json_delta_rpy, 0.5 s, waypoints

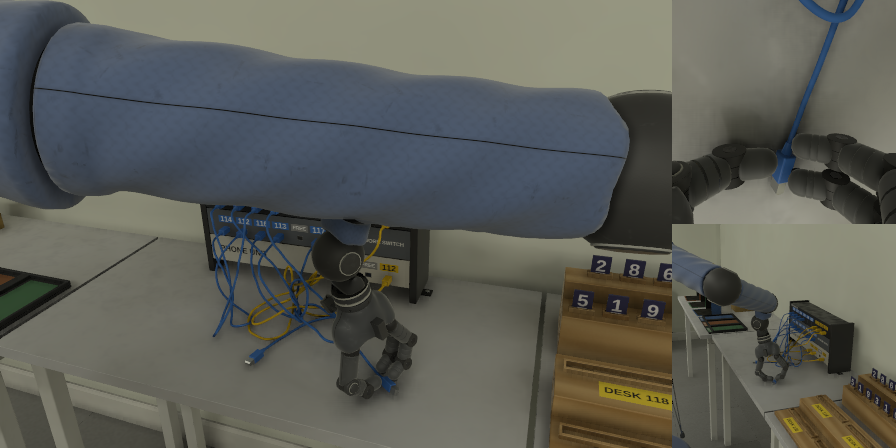R 545 -508 12, 19 -21 -96, 82 -51 27, 9, tips 0 -17 158, 15 15 160, -15 14 158. Base. Camera -197 -680 624, 87 29 -39, 30 -95 -4

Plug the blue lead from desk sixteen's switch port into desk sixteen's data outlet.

{"arm": {"position": {"x": 7.0, "y": -7.3, "z": -6.6}, "rotation": {"roll": 0.3, "pitch": 0.9, "yaw": -0.4}, "grip": 0.08, "thumb": {"thumb_x": 0.0, "thumb_y": -0.9, "thumb_z": 0.4}, "index": {"index_x": 0.0, "index_y": 0.8, "index_z": -0.1}, "middle": {"middle_x": 0.0, "middle_y": 2.3, "middle_z": 2.6}}}
